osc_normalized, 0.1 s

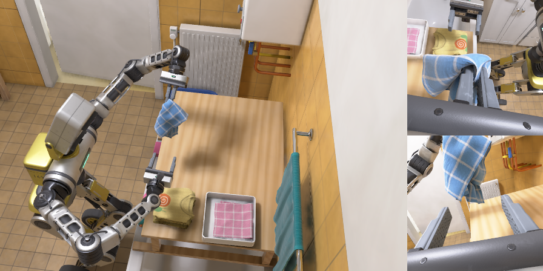R 434 62 1089, 1 100 5, 100 -1 -3, 74. L 410 258 1219, -7 -76 -64, -100 9 0, 8. Base. Camera 720 -892 2484, -8 62 -78, 98 18 4

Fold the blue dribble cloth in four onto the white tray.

[0.022, 0.000, 0.006, 0.061, -0.004, 0.065, -0.35, -0.035, -0.026, -0.009, 0.001, 0.000, -0.027, 0.90, 0.000, 0.000, 0.000]
